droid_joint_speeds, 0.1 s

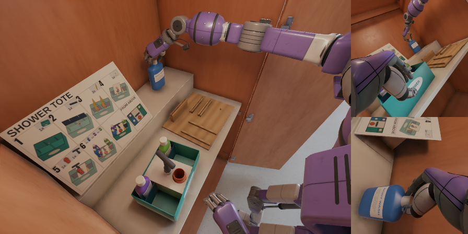R joints 101 25 -69 36 85 -47 -68, 765 -243 285, 49 -29 -82, 50 86 0, 22, tips 15 27 124, 21 64 126, 4 65 125, -12 59 122. L joints -44 37 11 136 -61 14 84, 250 180 126, 48 -34 -81, -66 47 -59, 22, tips 15 -28 124, 21 -66 125, 4 -65 125, -13 -66 122. Torso joints 483. Base. Camera 257 346 697, 39 -55 -74, -86 -51 -7

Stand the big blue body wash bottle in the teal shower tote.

[0.07, 0.34, -0.27, 1.22, -0.60, -0.04, 1.26, 0.92, 0.000, 0.000, 0.000, 0.000, 0.000, 0.000, 0.000, 0.000, 0.000, 0.000, 0.000, 0.000, 0.02, 0.02, -0.01, -0.01, 0.00, -0.02, 0.02, 0.77, 0.000, 0.000, 0.000, 0.000, 0.000, 0.000, 0.000, 0.000, 0.000, 0.000, 0.000, 0.000, 0.001, 0.000, 0.000, 0.00]
